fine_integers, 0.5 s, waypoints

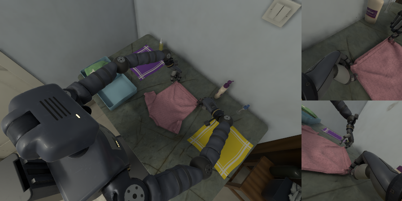R 682 -110 26, 9 50 -86, 33 80 50, 0, tips 13 42 125, 17 52 126, 6 45 62, -10 43 56, -22 41 51. L 691 123 25, -42 -35 -84, -89 33 31, 15, tips 15 -26 124, 15 -68 125, 6 -44 74, -10 -40 66, -22 -39 60. Base. Camera 189 -203 876, 27 34 -90, 76 -65 -2
68201,-11003,2628,-5437,-29797,-8260,0,1341,4160,12455,1683,5245,12585,643,4519,6243,-997,4343,5574,-2182,4149,5079,69117,12311,2490,15497,-20490,335,1547,1530,-2560,12430,1535,-6848,12534,646,-4366,7416,-996,-3991,6622,-2157,-3871,5994,0,0,0

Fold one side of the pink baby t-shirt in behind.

68204,-11000,2631,-5444,-29793,-8262,0,2115,8419,9798,2595,901,9679,645,4470,6276,-1036,4301,5571,-2114,4070,5155,69792,13813,5567,15276,-21199,353,1534,1533,-2577,12482,1491,-6866,12496,642,-4376,7438,-998,-3990,6632,-2116,-3879,5924,16,0,0
